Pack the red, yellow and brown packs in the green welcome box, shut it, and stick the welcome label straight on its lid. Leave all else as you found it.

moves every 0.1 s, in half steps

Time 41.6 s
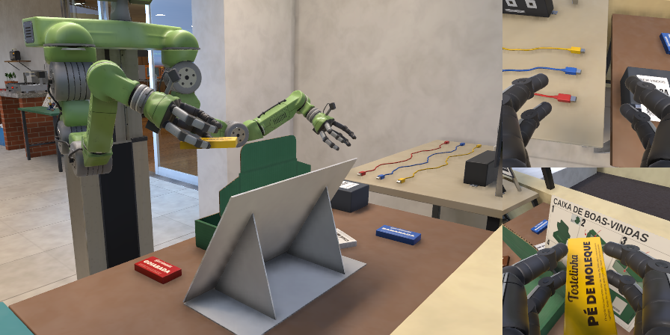C514 R477537480589545491490500401038t518473646i518527646m482529647r482471647e390561533 L589573655566556449439500421085t518551647i518450647m482450647r482550647e482564656

B499501500
hold
B498501500
B497502500
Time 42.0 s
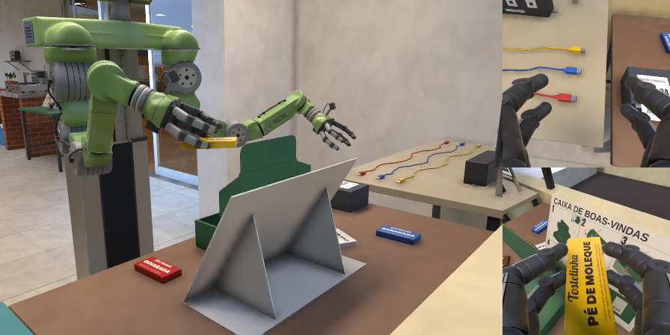C514 R477537481589546491490500401038t518473646i518527646m482529647r482471647e390561534 L589573655566556450439500421085t518551647i518450647m482450647r482550647e482564656

B495503500
B494504499
B493505499
B492505499
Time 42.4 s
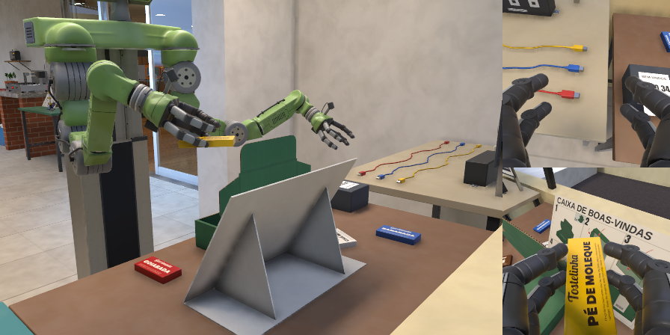C514 R475537484589545491489500401038t518473646i518527646m482529647r482471647e389561537 L588573658566556449439500421085t518551647i518450647m482450647r482550647e481564659

B492505500
B492505500
B491506499
B491506499
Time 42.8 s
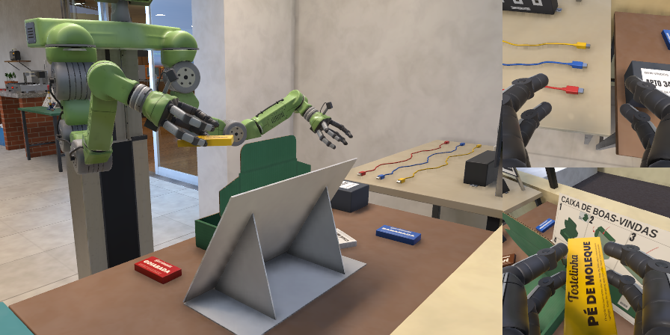C514 R474537488589546491489500401038t518473646i518527646m482529647r482471647e388561541 L587573662565556449439500421085t518551647i518450647m482450647r482550647e480564663

B491505499
B492505500
B493505499
B494504499
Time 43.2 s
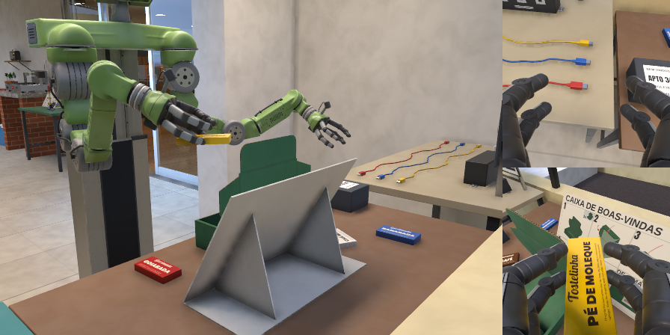C514 R473537492589545490489500401038t518473646i518527646m482529647r482471647e387561545 L586573666565556449439500421085t518551647i518450647m482450647r482550647e479564667

B495503500
B496502500
B497502500
hold
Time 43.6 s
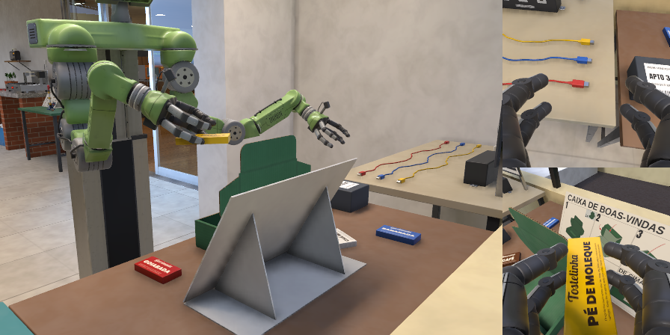C514 R472537493589545490489500401038t518473646i518527646m482529647r482471647e386561547 L585573667565556449439500421085t518551647i518450647m482450647r482550647e478564669

B499501500
B497502499
B493504499
B490506499
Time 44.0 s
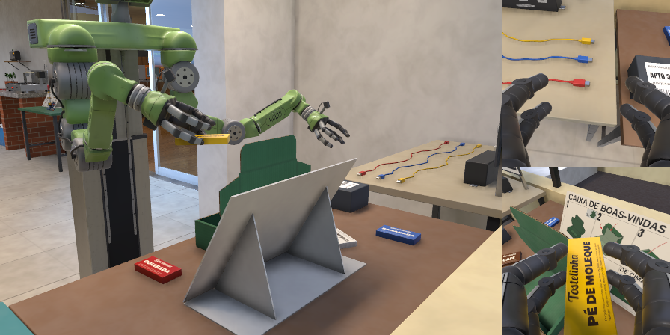C514 R472537495588546490489501401038t518473646i518527646m482529647r482471647e386561549 L585573668565556449439500421085t518551647i518450647m482450647r482550647e478564670

B488508499
B487509499
B487509499
B488508499
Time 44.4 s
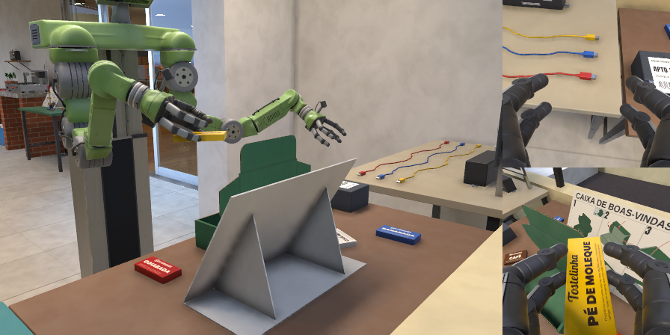C514 R469537502589545490489500401038t518473646i518527646m482529647r482471647e384561555 L583573675565556449438500421085t518551647i518450647m482450647r482550647e477564676

B489507499
B491505500
B494503500
hold
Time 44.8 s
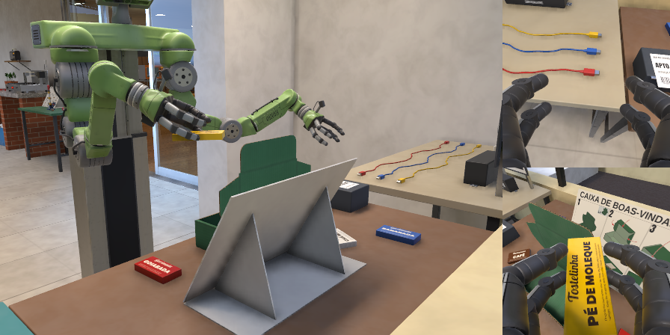C514 R468537505589545490488500401038t518473646i518527646m482529647r482471647e383561559 L582573679565556449438500421085t518551647i518450647m482450647r482550647e476564680

hold
hold
hold
hold
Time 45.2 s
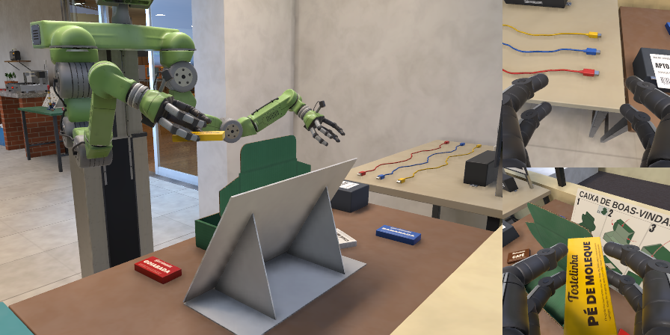C514 R469537505588546490488500401038t518473646i518527646m482529647r482471647e383561559 L583573678565556449438500421085t518551647i518450647m482450647r482550647e476564680

hold
hold
hold
hold
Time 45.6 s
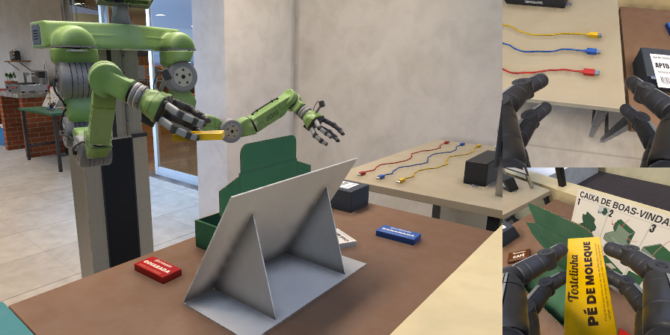C514 R468537505588545490488500401038t518473646i518527646m482529647r482471647e383561559 L582573678565556449438500421085t518551647i518450647m482450647r482550647e476564681

R515528520501504506500
R530556542502508510500
R537566553501510511500
R537564553501510511500
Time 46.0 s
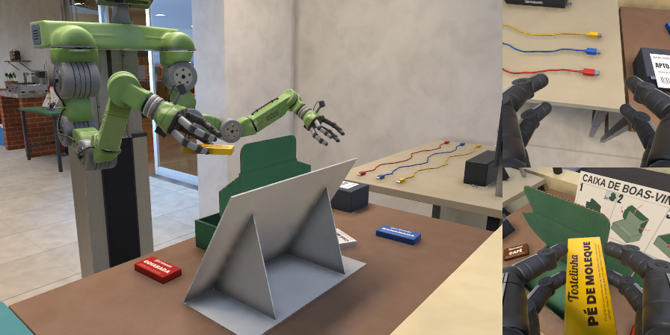C514 R475548513584552485483500402038t518473646i518527646m482529647r482471647e383565566 L582573678565556449438500421085t518551647i518450647m482450647r482550647e476564681

R535566552501510511500
R532562547501508511500
R519540531502506507500
R504512511500502503500
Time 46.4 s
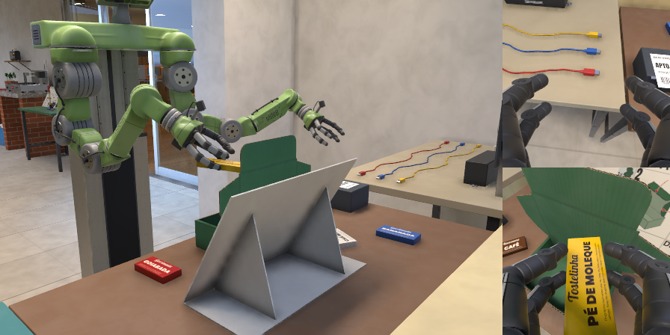C514 R481559521580557481477500403038t518473646i518527646m482529647r482471647e383569573 L583573678565556449438500421085t518551647i518450647m482450647r482550647e476564680

hold
hold
hold
hold
R499498502
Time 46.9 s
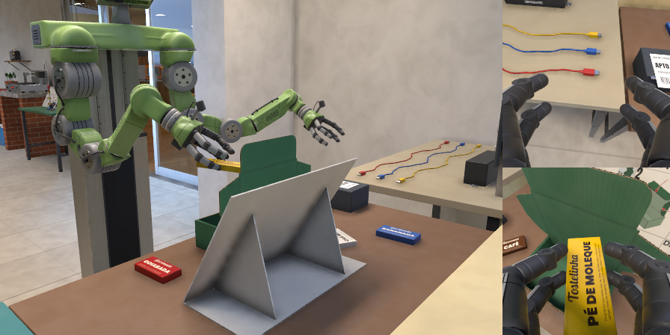C514 R481559521580557481478500403038t518473646i518527646m482529647r482471647e383569573 L582573678565556449438500421085t518551647i518450647m482450647r482550647e476564680

hold
hold
hold
R512524510505514507500 L481504464500508500500t500499500
R529552521509528515500 L463512428500516500500
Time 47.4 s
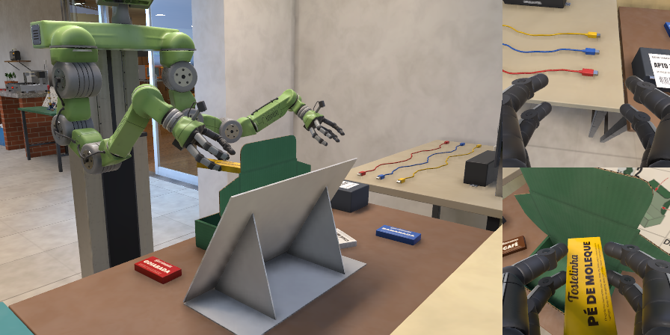C514 R482561522578559479474501403038t518473646i518527646m482529647r482471647e384569573 L581573675564556447437500423084t518550647i518450647m482450647r482550647e475565679

R537564525509532518500 L456516412500520500500
R538562523507534516500 L456516412500522500500
R539562524509534518500 L454514411500522500500
R538562526509534518500 L454516411500522500500
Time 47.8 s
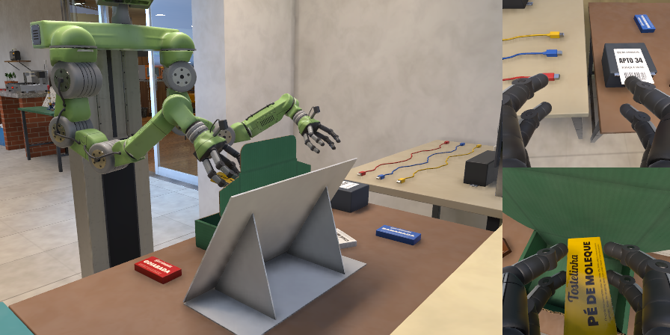C514 R490575526563570467451502413038t518473646i518527646m482529647r482471647e390569576 L572577657556556439426500432084t518550647i518450647m482450647r482550647e468569673

R538562523509534518500 L456514412500522500500
R536558522507530516500 L454514414500522500500
R521536515504518511500 L456514412500522500500
L456516412500522500500
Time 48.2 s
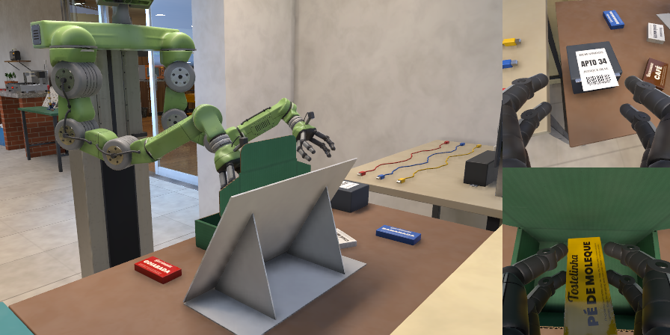C514 R498587530546579459434500425038t518473646i518527646m482529647r482471647e400566577 L563581638546557432417500444084t518550647i518450647m482450647r482550647e462572667

L454516414500524500500
R494498501501500498500 L453514412500522500500
R497498500 L454514408499522502500
L453518405499524502500
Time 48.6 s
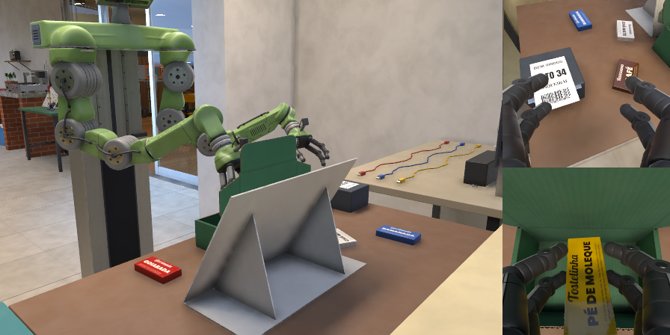C514 R497587530546579459434500425038t518473646i518527646m482529647r482471647e399566578 L553585619535557426409500458084t518550647i518450647m482450647r482550647e458574662

L453522402500524500500
Re501498498 L456526402500524500500e496514479
Re504506498 L466526413500522500500e503508487
L477526424500520500500
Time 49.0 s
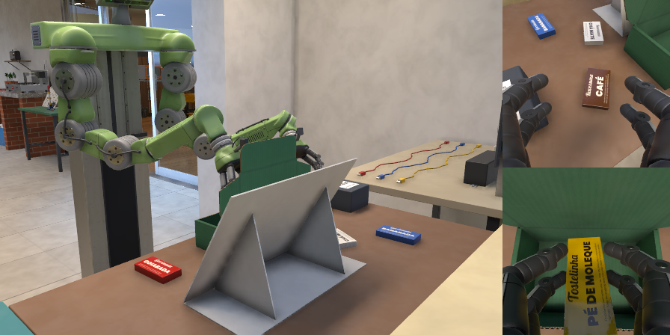C514 R497587530546579459434500425038t518473646i518527646m482529647r482471647e400567577 L544590598521557421403500474084t518550647i518450647m482450647r482550647e457576657

L487534430500518500500
L495540437498516499500
L496528461498510499500
L497508487
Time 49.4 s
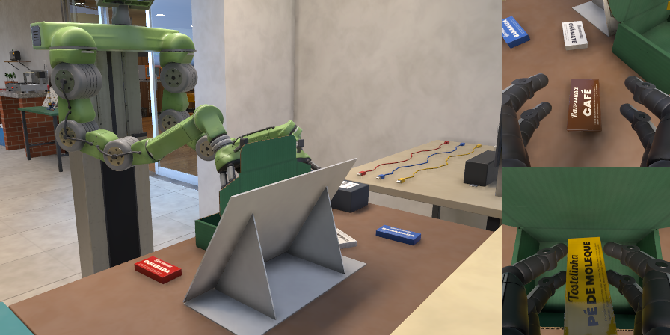C514 R498587530546579459434500425038t518473646i518527646m482529647r482471647e400567577 L542598586512557419401500485084t518550647i518450647m482450647r482550647e460577654

L497498500500500500500
hold
hold
hold
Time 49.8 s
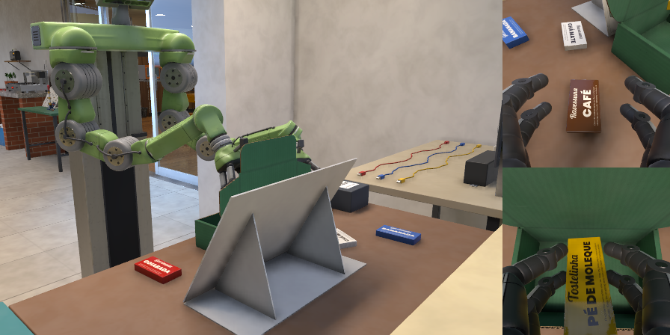C514 R497587531547579459434500425038t518473646i518527646m482529647r482471647e400567577 L542598586512557419401500485084t518550647i518450647m482450647r482550647e461577654

R501532496 L502518488
R504564493 L502540478
R505580491 L503548474
R505576494 L503544477t500498500i500502500m500502500r500498500
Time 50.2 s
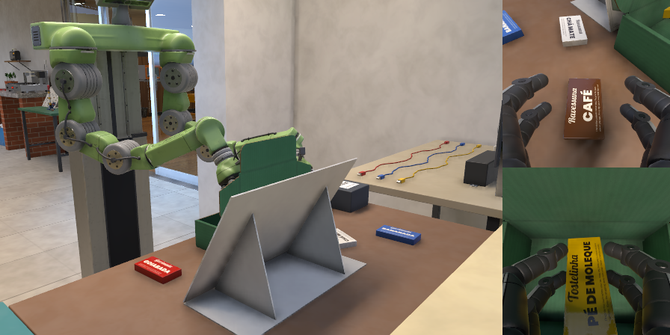C514 R499598529546579460434500425038t518473646i518527646m482529647r482471647e399570577 L543605582512557419401500485084t518550647i518450647m482450647r482550647e461578653

R504570495 L501540480t500495500i500504500m500504500r500496500
R503562497 L500534484
R500550497 L499530489t500501500i500500499m500500499r500500499
R498534499 L498524493t500493499i500512499m500512499r500488499
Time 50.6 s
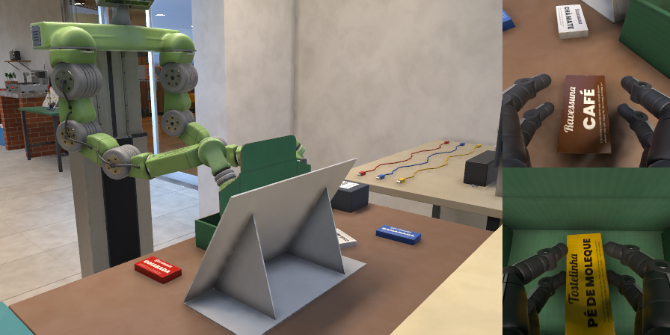C514 R500612528546579459434500425038t518473646i518527646m482529647r482471647e398574578 L544613578512557419401500485077t518546647i518453647m482453647r482547647e462579652

R497520500 L498512496t500501500i500502500m500502500r500498500
Lt500497500i500507500m500507500r500493500
Lt500502500i500496500m500496500r500504500
Rt500497500i500503500m500465485r500535485 Lt500497500i500503500m500503500r500497500
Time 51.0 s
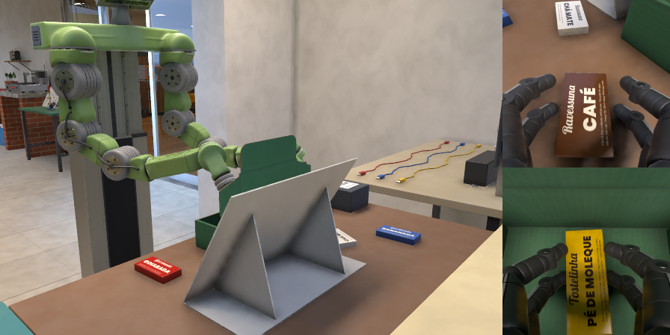C514 R500614528547578459434500425038t518473646i518527646m482528647r482471647e398575578 L544615578512557419401500485069t518544647i518459647m482459647r482541647e462580651

Rt500491500i500509500m500471488r500529488 Lt500492500i500505500m500505500r500495500
Rt500488500i500512500m500475490r500525490 Lt500488500i500507500m500508500r500495500
Rt500491500m500477490r500523490 Lt500495500m500505500r500495500
Rm500479492r500521492 Lt500495500i500505500m500505500r500495500
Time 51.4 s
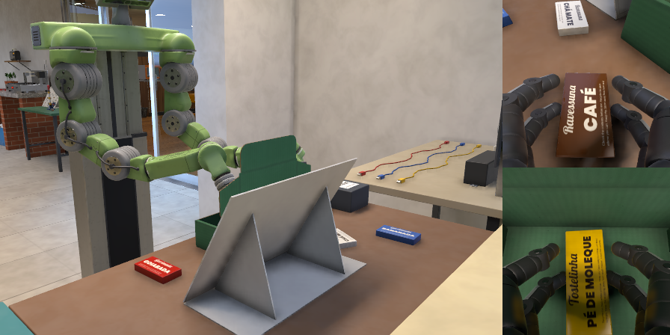C514 R500614528547579459434500425059t518462646i518537646m482528645r482471645e398575578 L544615578512557419401500485055t518535647i518464647m482464647r482538647e462580651

Ri500502500m500481493r500519493 Li500504500m500504500r500495500
Rm500483494r500517494 Lt500499500i500501500m500501500r500499500
Rm500485495r500516495 Lt500495499i500508499m500509499r500491499
Rm500487496r500514496 Lt500489497i500517496m500518496r500482496
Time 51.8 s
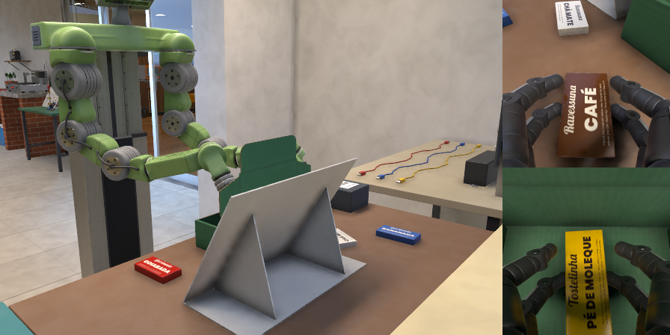C514 R500615528547579459434500425061t518461646i518539646m482528644r482471644e397575578 L544615578512557419401500485050t518533647i518467647m482465647r482536647e462580651

Rm500489497r500512497 Lt500484496i500523494m500525494r500475494
Rm500491498r500510498 Lt500503501i500495501m500502500r500497500
Rm500492499r500509499 Li500488503m500502500r500497500
Rm500494500r500507499 Lm500503500r500496500
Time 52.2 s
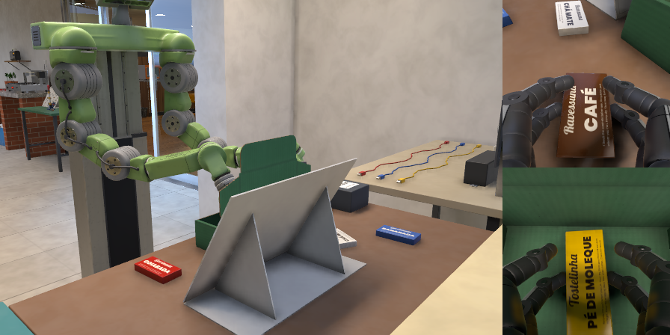C514 R500615528547579459434500425061t518461646i518539646m482530645r482470645e397575578 L544615578512557419401500485037t518528646i518475646m482465647r482535647e462580651

Rm500495500r500505500 Lr500495500
Rm500497500r500503500 Lm500505500r500494500
Rm500498500r500502500 Lm500506500
Rm500500501r500500501 Lr500493500
Rm500502501r500499501 L498500499m500507499
Rm500503501r500497501 Lm500508499r500492499
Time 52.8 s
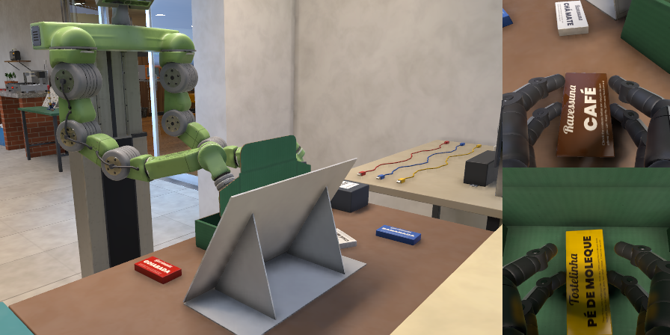C514 R500614528547579459434500425061t518461646i518539646m482531646r482469646e398574578 L544615578512557419401500485047t518532647i518469647m482465647r482535647e462580651

Rm500504501r500496501 Lr500491499
Rm500506501r500494501 Lm500509498
Rm500507501r500493501 Lr500490498
Rm500507501r500493500 Lm500510498
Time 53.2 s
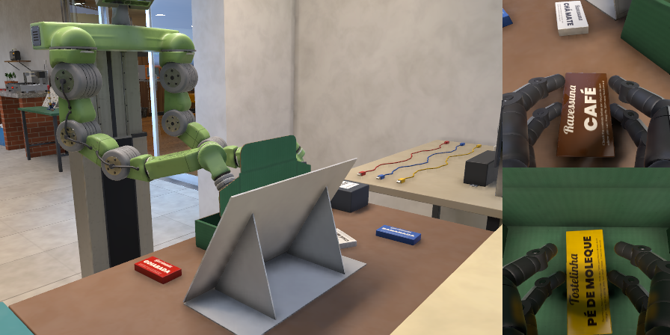C514 R500614528547579459434500425061t518461646i518539646m482534647r482466647e398574578 L544615578512557419401500485047t518532647i518469647m482465647r482535647e462580651

Rm500507501r500493500 Lr500489498
Rm500506500r500494500 Lm500511498
Rm500507500r500497500 Lr500488498
R497502500m500507500r500501500
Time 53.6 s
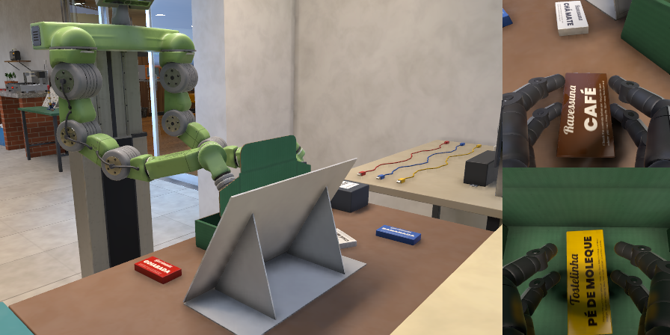C514 R500614528546579459434500425061t518461646i518539646m482538647r482460647e398574578 L544615578512557419401500485047t518532647i518469647m482465647r482535647e462580651

Rr500501500 Lm500512498
Lr500487497
Rr500501500 Lm500513498
Lr500486497
R497496500m500502501 L499494502m500514498r500486497
R491464505r500501500 L496466512
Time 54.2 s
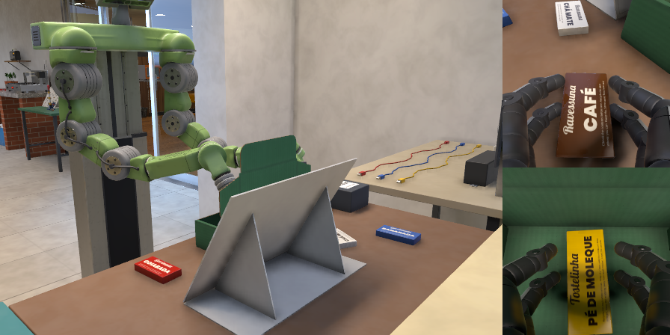C514 R500614528546579459434500425061t518461646i518539646m482542647r482460647e398574578 L544615578512558419401500485047t518532647i518469647m482465647r482534647e462580651

R486428511m500500501 L492434519500498500500m500515497r500485497
R483408515m500497499 L478420511500494500500
R478408511t500496500i500504500m500500499r500497500 L465424492502490501500m500516497
R470422496498500499500t500491500i500509500m500506499r500491500 L452434471506484502500r500484497
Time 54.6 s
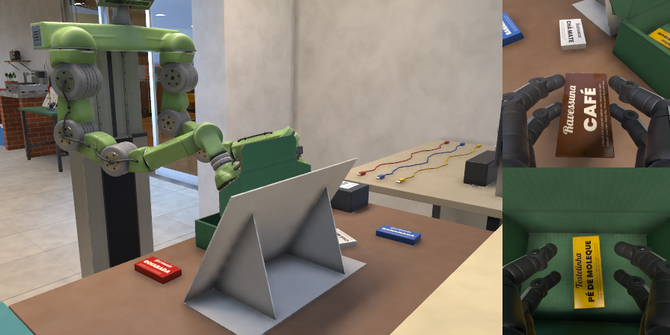C514 R497598531547578459434500425063t518460646i518539646m482541647r482461647e396571579 L540600580516558420402500481047t518532647i518469647m482465647r482534647e457578653

R460444480497500497500t500491500i500510500m500508500r500490500 L443444453506480502500m500517497
R446468459497500495500i500507500 L437456441505478504500r500483497
R437486444495500493500 L435466434505478504500m500517496
R433496437494500492500t500499500r500499500 L430476425506476502500m500518496
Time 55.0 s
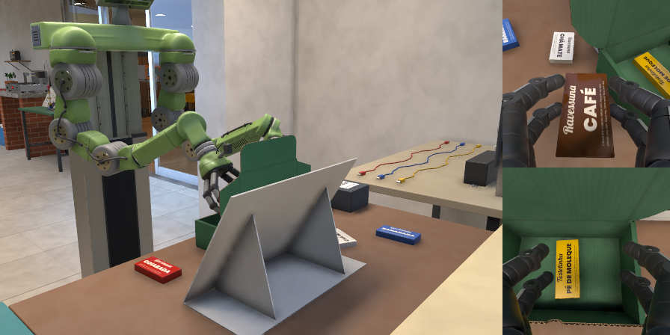C514 R486590523550576457434500424080t518452646i518548647m482548647r482451647e389571578 L528591568526562426406499465047t518532647i518469647m482466647r482534647e448577651

R431496436492500491500 L425482415507472504500r500482497
R428496433492500491500 L424488412507472504500m500518496r500482496
R425498431491502492500 L426492411507472504500m500519496r500481496
R424502432491502492500 L429496413506472502500
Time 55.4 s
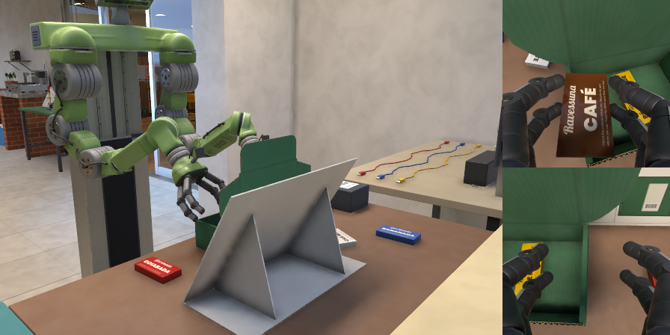C514 R471589509554570453435500424081t518451647i518549647m482548647r482451647e379575579 L512589550539567437415499447047t518532647i518469647m482466647r482534647e443575646

R425506434492500491500 L430496415505474504500
R427510441492500491500 L433496417506474505500m500520496r500480496
R431512446494500492500 L438494421505476504500m500520495
R434518451492500494500 L460496451503484503500r500480495
